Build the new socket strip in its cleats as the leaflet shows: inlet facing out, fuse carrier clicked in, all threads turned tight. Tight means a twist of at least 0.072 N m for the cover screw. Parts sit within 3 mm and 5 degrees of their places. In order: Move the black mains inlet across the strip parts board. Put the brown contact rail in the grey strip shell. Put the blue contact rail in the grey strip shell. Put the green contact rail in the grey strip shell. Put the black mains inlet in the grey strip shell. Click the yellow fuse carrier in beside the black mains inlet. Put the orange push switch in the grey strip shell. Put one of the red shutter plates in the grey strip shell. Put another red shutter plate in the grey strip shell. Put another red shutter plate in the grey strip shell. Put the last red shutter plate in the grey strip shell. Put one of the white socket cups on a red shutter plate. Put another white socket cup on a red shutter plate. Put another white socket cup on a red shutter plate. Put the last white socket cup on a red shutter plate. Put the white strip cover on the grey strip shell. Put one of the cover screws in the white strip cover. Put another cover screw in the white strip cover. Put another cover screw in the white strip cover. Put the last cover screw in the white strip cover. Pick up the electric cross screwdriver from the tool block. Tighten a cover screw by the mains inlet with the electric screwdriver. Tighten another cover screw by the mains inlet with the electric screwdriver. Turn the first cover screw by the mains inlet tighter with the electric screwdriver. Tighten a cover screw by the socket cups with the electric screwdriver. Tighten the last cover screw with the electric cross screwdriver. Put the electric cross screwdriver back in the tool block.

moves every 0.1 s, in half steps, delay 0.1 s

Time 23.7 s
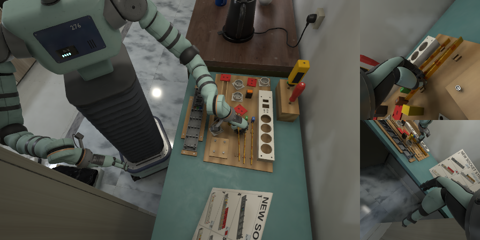C559 R419677307500600500599500489081t513490603i518589604m503590605e329647332 L545693345507600498402507520000t513466604i518455605m503455605e496652422

L437450525
L414474534
L405488539502500501500
L403496540504500501500
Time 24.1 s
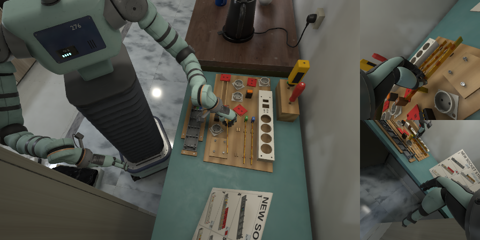C559 R419677307500600500599500489081t513490603i518589604m503590605e329647332 L531685351507600499402508520000t513466604i517455605m503455605e491656428

L403500540e444532529
L403500540504500499500e442528530
L407500539e437526525
L414498534502500501500e440522522
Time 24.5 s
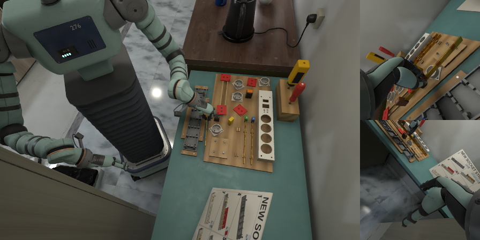C559 R419677307500600500599500489081t513490603i518589604m503590605e329647332 L510685360508600501402508521000t513466604i517455605m503456605e479663436

L433502527502500501500
L453506518
L474510510
L489510505
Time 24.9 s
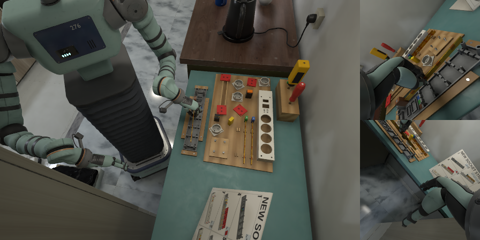C559 R419677307500600500599500489081t513490603i518589604m503590605e329647332 L497686365508600501402507521000t513466604i517455605m503456605e469666440

L497508503
L499504502
hold
hold
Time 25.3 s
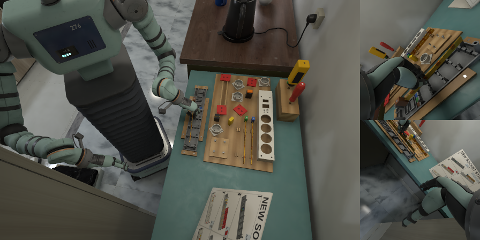C559 R419677307500600500599500489081t513490603i518589604m503590605e329647332 L497688365508600502402507521000t513466604i517455605m503456605e468666441

hold
hold
L501498502
hold
L501498502
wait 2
L501508502499508498500
